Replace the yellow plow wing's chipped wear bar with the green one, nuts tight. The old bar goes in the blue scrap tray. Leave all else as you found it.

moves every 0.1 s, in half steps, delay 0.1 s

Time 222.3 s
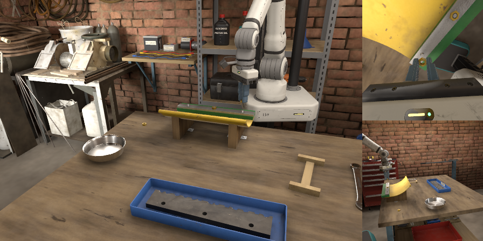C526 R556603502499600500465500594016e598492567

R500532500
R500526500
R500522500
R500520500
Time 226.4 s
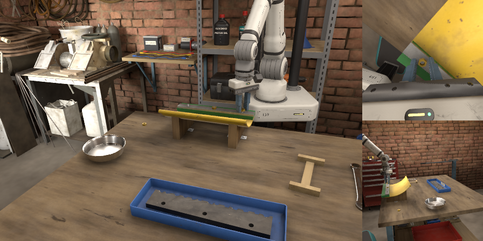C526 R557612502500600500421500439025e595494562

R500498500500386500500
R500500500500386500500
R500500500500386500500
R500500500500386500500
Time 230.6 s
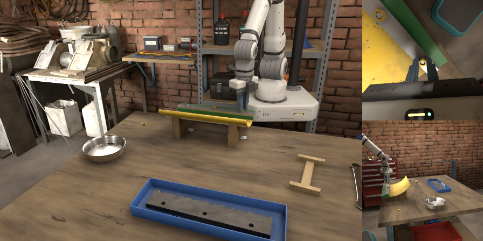C526 R557611502500600500593500538016e595494562

R501500498499618502500
R499500497500618500500
R499500497500618500500
R499500497500618500500
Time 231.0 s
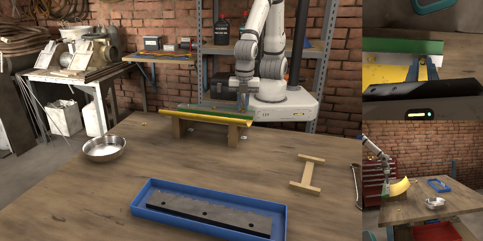C526 R557612502500600500590500456016e595494562

R498500499499618502500
R498500499499618502500
R498500499499616502500
R498500499500616500500
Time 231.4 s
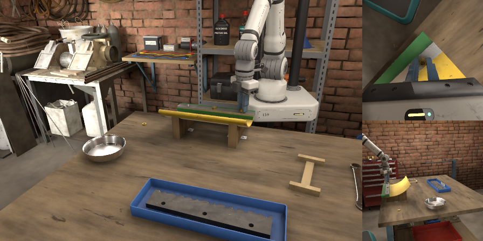C526 R557612502500600500528500404016e596494562

R498500499500618500500
R498500499499618502500
R498500499499618502500
R498500499500618500500
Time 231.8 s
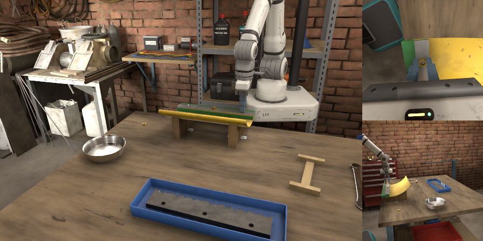C526 R557612502500600500448500415016e596494562

R498500499500618500500
R498500499502616501500
R498500499502616501500
R500500500499610502510
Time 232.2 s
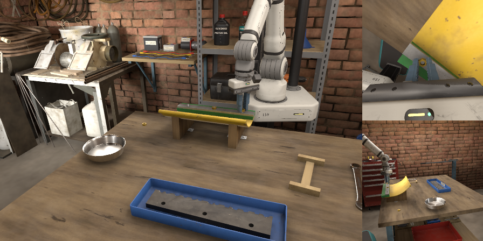C526 R557612502500600500402500481016e595494562

R500500500499572502509
hold
hold
R499498502500492500500
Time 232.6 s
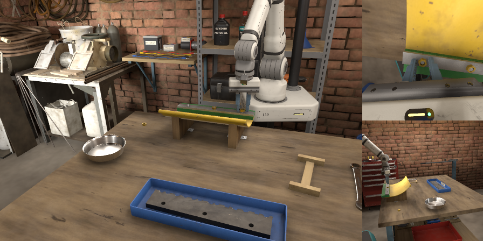C526 R557612501500600500401500513025e595494562

R499498502500456500500
R500500500500416500500
R500500500500392500500
R500500500500386500500
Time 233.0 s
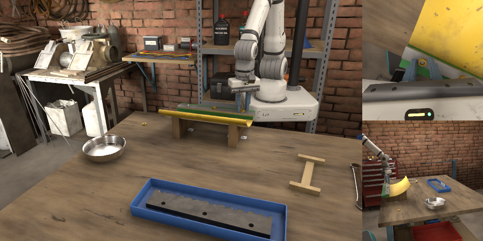C526 R556612502500600500407500464025e596494562

R500500500500386500500
R500500500500386500500
R500500500500388500500
R500500500500388500500
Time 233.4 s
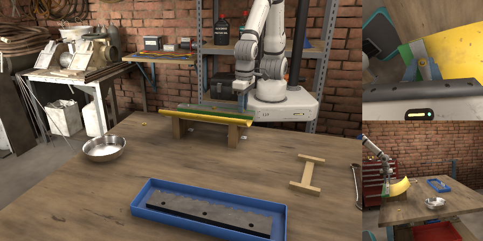C526 R556612502500600500461499408025e596494563

R500500500501386498500
R500500500501386498500
R500500500500386500500
R500498500500386500500
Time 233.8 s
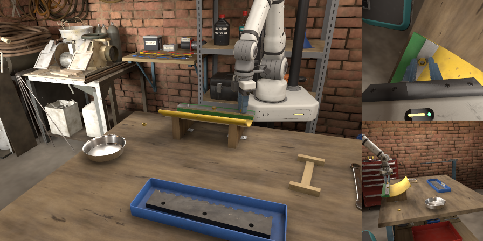C526 R556612502500600500540500408025e595494562

R500498500500386500500
R500500500500388500500
R500500500500388500500
R500500500500386500500
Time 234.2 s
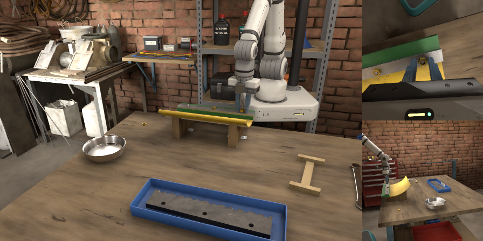C526 R556612502500600500594500465025e595494562

R500500500500386500500
R500500500500388500500
R500500500500388500500
R500500500500386500500
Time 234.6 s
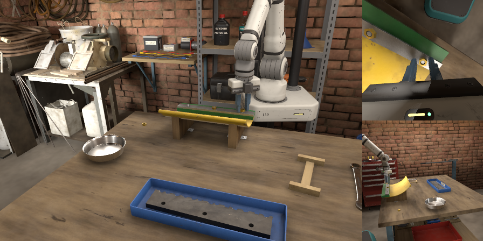C526 R556612501500600500590500543025e595494562

R500500500500386500500
R500498500500386500500
R500498500500386500500
R500500500500386500500
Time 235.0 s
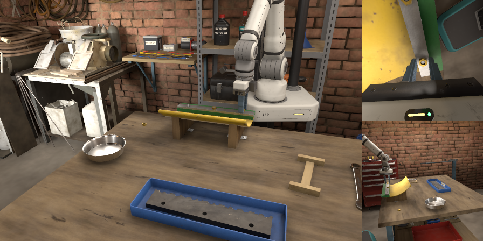C526 R556611501500600500531500595025e596494562

R500500500500388500500
R500500500500394500500
R500500500500432500500
R500500500500472500500
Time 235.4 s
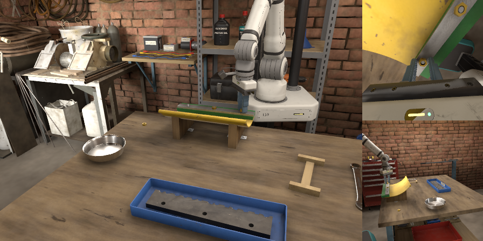C526 R556612501500600500464500593025e596494562

hold
R499500502500500500483
hold
hold
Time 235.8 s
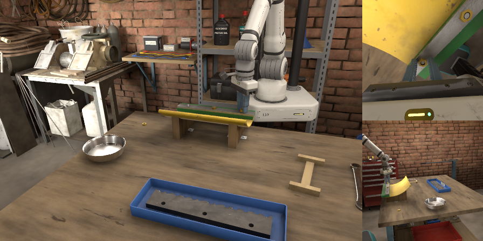C526 R556612502500600500461500592021e596494562

hold
hold
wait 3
R500500500500546500500
R500500500500594500500
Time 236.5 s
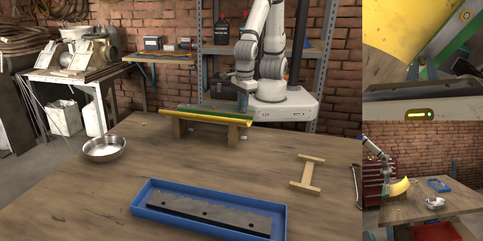C526 R556612502500600500463500593016e595494562

R500500500500616500500
R500500500500616500500
R501500498500618500500
R501500498500618500500
